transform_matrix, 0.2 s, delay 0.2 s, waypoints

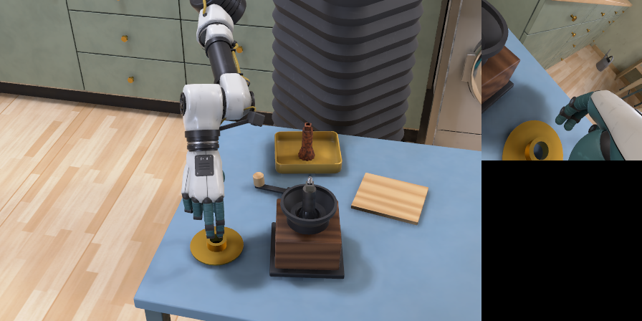R 402 -677 78, 0 0 -100, 87 -50 0, 54, tips 15 12 124, 24 81 126, 6 81 126, -10 40 66, -21 39 60. Base. Camera 1186 -1091 902, -68 41 -61, 54 84 -3
matrix: 0.499 0.866 0.001 0.402 0.866 -0.499 -0.001 -0.677 -0.001 0.001 -1.000 0.078; gripper: 0.054; thumb: 0.015 0.012 0.124; index: 0.024 0.081 0.126; middle: 0.006 0.081 0.126; ring: -0.010 0.040 0.066; little: -0.021 0.039 0.060
base: 0.000 0.000 0.000

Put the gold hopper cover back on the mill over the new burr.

matrix: 0.499 0.866 0.001 0.402 0.866 -0.499 -0.001 -0.677 -0.001 0.001 -1.000 0.067; index: 0.024 0.080 0.126; little: -0.021 0.039 0.059
